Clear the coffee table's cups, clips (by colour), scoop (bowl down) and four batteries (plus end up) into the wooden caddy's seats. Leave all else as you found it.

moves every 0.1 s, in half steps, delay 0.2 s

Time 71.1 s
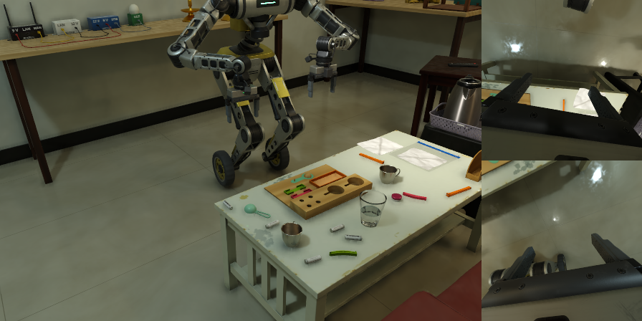C528 R496647615500600500411500454110e433588650 L583640664500600500589500546110e623592725

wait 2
B501500501
B506500508
B514500520
B525501535
R503500499 B534502548
L502502501 B542502558
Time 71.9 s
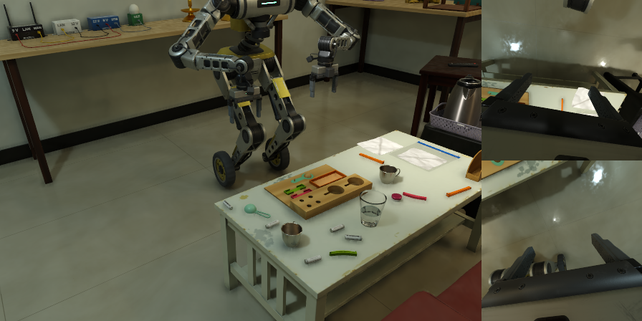C528 R500647612500600500412500452110e437588646 L586640664500600500588500548110e624593725

B547502566
L502500501 B551503573
B554504577
R503500500 B555504577
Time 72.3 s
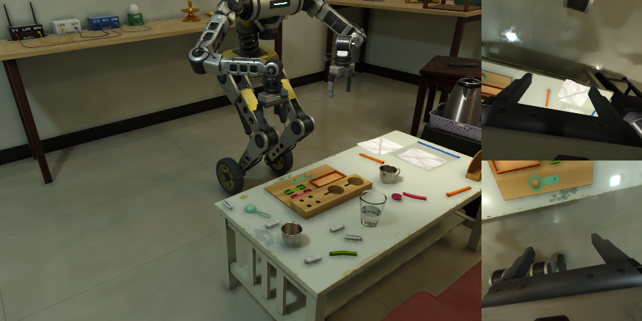C528 R530647597500600500422500438110e462588620 L606640663500600500578500562110e633592729

B553504574
B549504569
R498500501 B543503562
B536502553
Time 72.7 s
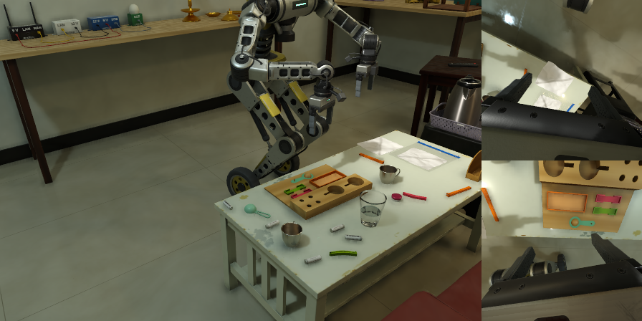C528 R574647585500600500437500422110e503589592 L634640666500600500563500578110e645592737

B528501541
R497498499 B520500527
L499500498 B510500513
R496500497 B502500501
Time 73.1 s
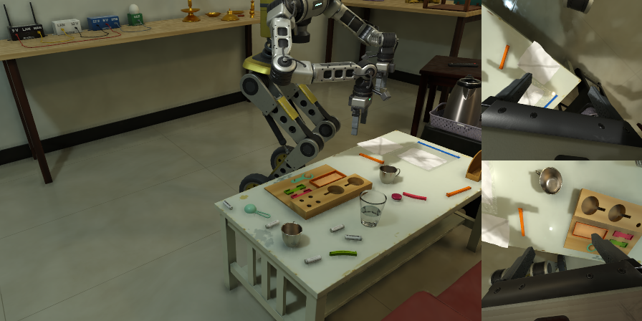C528 R606647584500600500451500413110e534589579 L652640673500600500549500587110e652592745

B499500492
B499500485
B500500478
L499500498 B500500471
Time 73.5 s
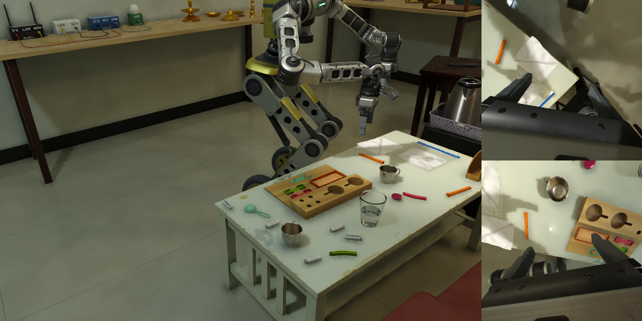C528 R609647583500600500452500412110e538588577 L655640673500600500548500588110e653593745

B501500464
R498500501 B501500457
B500500451
B500500446
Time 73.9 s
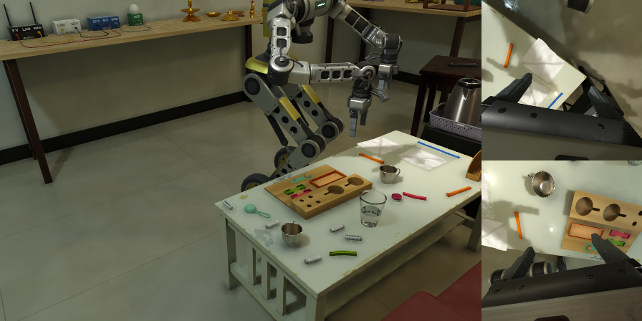C528 R600647579500600500445500416110e528588579 L652640665500600500555500583110e657593736

B500500440
L499500498 B500500435
R499500498 B500500430
B500500426
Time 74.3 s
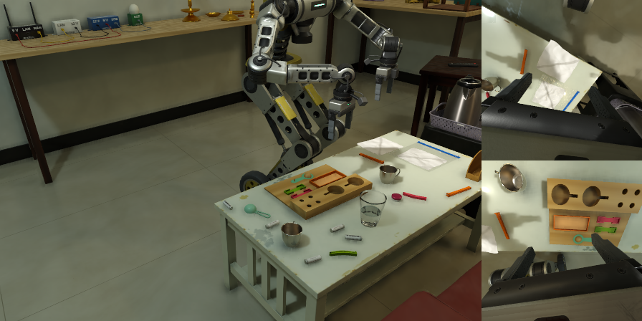C528 R581647573500600500432500426110e510588585 L646640650500600500567500574110e662593720

B500500423
B500500420
B500500418
B500500415
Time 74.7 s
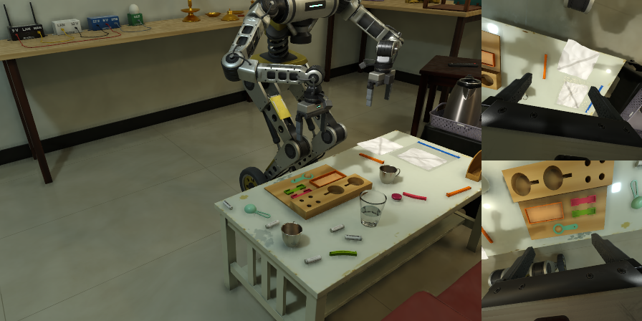C528 R554647571500600500418500442110e487588598 L634640631500600500582500558110e665593696

B500500414
B500500414
B500500414
B500500414
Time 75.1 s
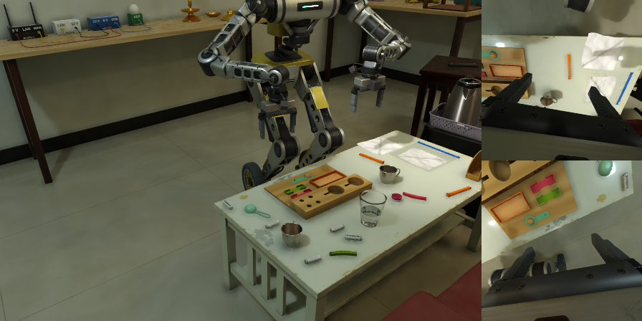C528 R527647574500600500408500462110e465588618 L619640616500600500592500538110e662593669

B500500415
B500500418
B500500420
B500500423
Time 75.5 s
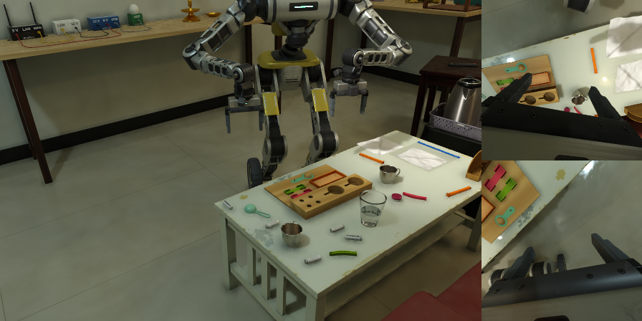C528 R494647587500600500401500489110e449588643 L594640601500600500599500511110e652593643

B500500427
B500500431
B500500435
B500500440
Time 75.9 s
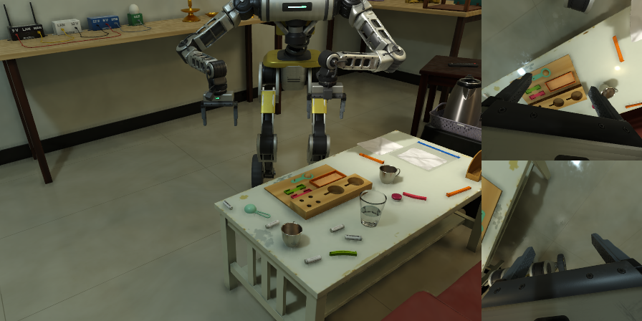C528 R471647604500600500401500512110e440588669 L572640595500600500599500488110e638593623

B500500446
B500500452
B500500458
R502500499 L502500499 B500500464
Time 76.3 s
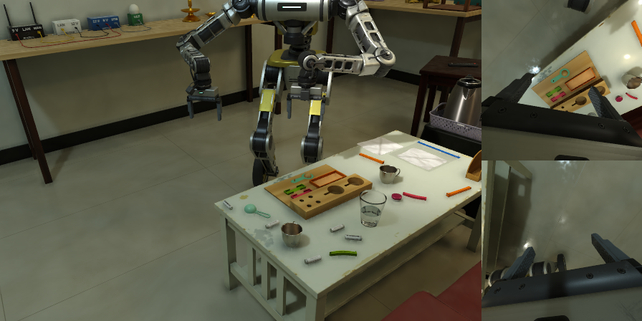C528 R456647621500600500405500530110e437588690 L553640594500600500595500470110e624593609

B500500471
B500500478
B500500485
R501500497 L502500499 B500500492
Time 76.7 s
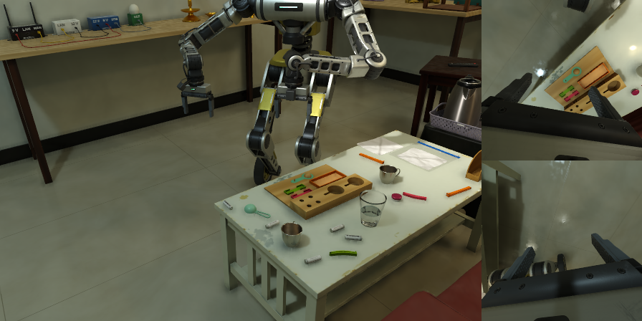C528 R449647632500600500408500540110e437588703 L543640595500600500592500460110e614593602

hold
hold
hold
hold
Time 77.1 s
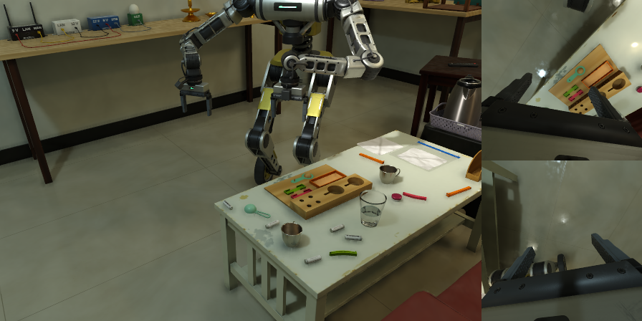C528 R448647635500600500410500543110e438588706 L540640595500600500590500457110e611593601

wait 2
R500498500e498506501 L500498500e499506498
Re496510500 Le498510496
Re496512500 Le498512495
Re496514500 Le498514495
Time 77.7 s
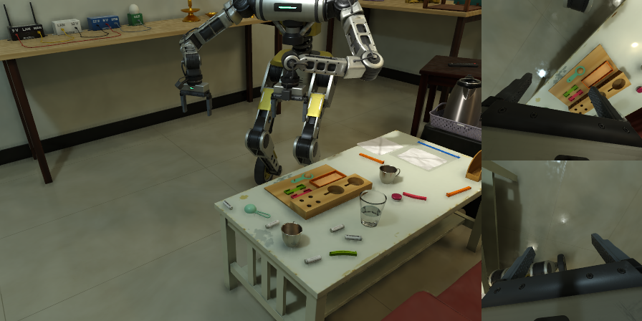C528 R448647635500600500410500543110e438589706 L540640595500600500590500457110e611593601

Re496516500 Le498518495
Re495520498 Le497520493
Re495522498 Le496520491
Re495524498 Le496522491
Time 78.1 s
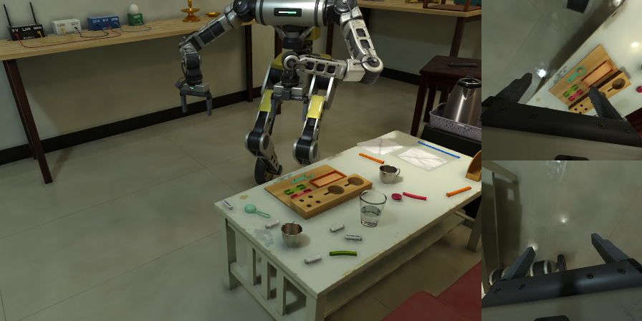C528 R448647635500600500410500543110e437592706 L540640595500600500590500457110e611596600

Re494526496 Le494526492
Re494528496 Le493528490
Re493530494 Le491528491
Re493530494 Le491528491
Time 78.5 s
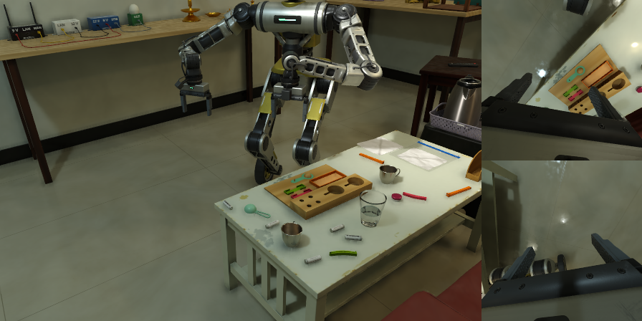C528 R448647635500600500410500543110e435597706 L540640595500600500590500457110e610601598

Re493530494 Le491528489
Re495532494 Le491528489
Re494530492 Le489528490
Re494530492 Le489526490
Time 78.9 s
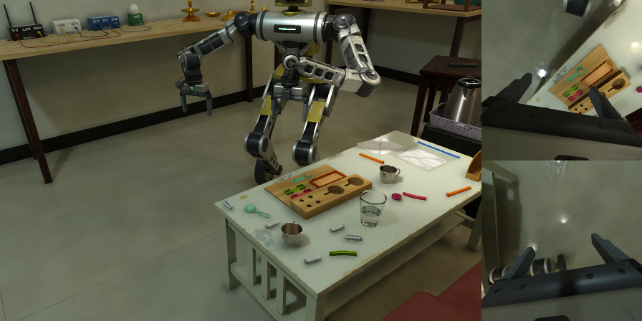C528 R448647635500600500410500543110e434603705 L540640595500600500590500457110e609607596

Re496532491 Le489524490
Re496532491 Le493514485
Re495530489 Le496506482
Re495532489 Le497504484
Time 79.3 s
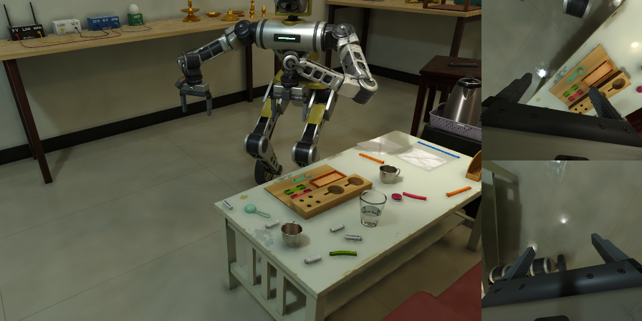C528 R447647635500600500410500543110e433610703 L540640595500600500590500457110e606613594

Re497530488 Le497504484
Re496530486 Le498504486
Re496530486 Le496506486
Re494526487 Le495506489
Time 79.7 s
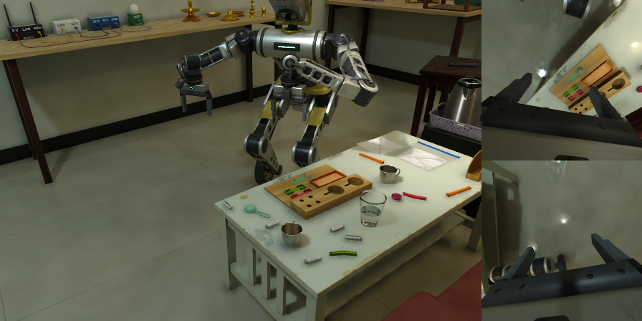C528 R448647635500600500410500543110e432616701 L540640595500600500590500457110e606614590

Re492514493 L500500500e496504491
Re492504497 Le499502494
R500502500e493502499 Le500502496
Re495502498 L500502500e498502496
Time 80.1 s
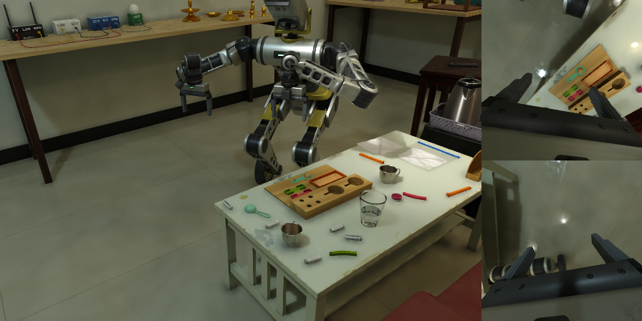C528 R448647635500600500410500543110e431621698 L540640595500600500590500457110e605615588

Re495502498 Le498502496
L500502500
hold
hold
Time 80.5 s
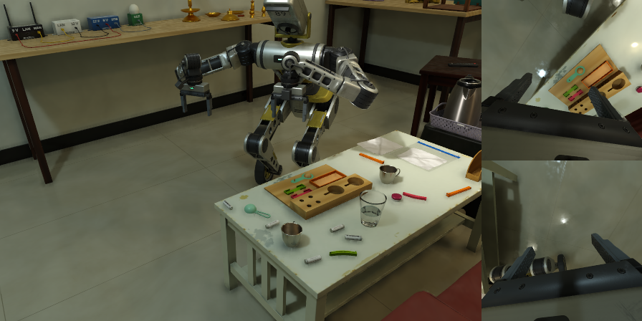C528 R448647635500600500410500543110e429622698 L540640595500600500590500457110e605615587

hold
hold
L518510505503494501460e522498501
L538522511503486503460e556492503
R500500500 L564536520507474506460e595482512
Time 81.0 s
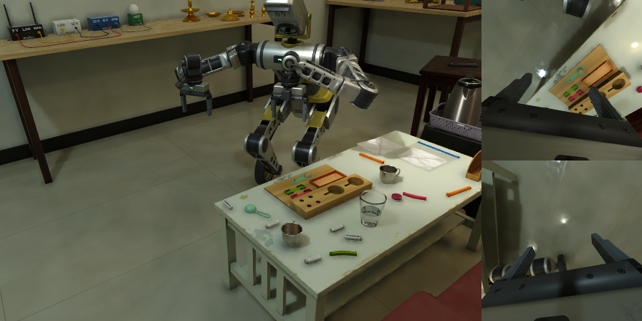C528 R448647635500600500410500543110e429622698 L540640595500600500590500457110e605615587

L583546529510466507460e623478526
L596552534512462508465e634496545
L601556534514460507500e633506563
L602556533516460506500
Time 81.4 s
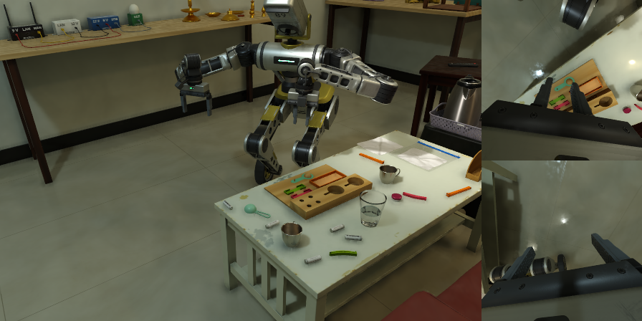C528 R448647635500600500410500543110e429622698 L552647599496600504596505473035e623612589

L603556535518460505500
L603556535517460503500
L605556534516460502500
L604556532518460501500
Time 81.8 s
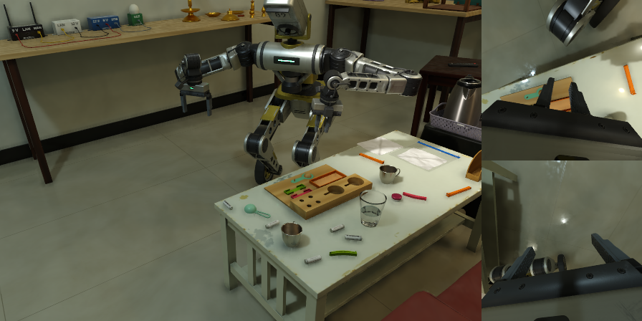C528 R448647635500600500410500543110e429622698 L576660608488598514599512507030e651612606

L602556533519460503500
L602556533518460501500
L604554532519462498500
L600552532519462498500
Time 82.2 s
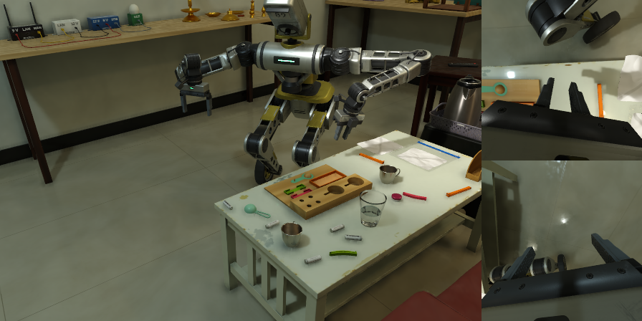C528 R448647635500600500410500543110e429622698 L598672615481596522592510537030e669599630

L592550529519466498500
L572538524514474498500
L551526516510482498500
L526514508506490499500
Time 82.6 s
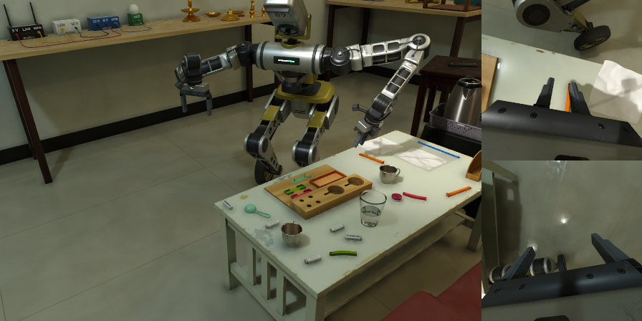C528 R448647635500600500410500543110e429622698 L618683621475592529580503561030e672587644

hold
L500500500
hold
hold
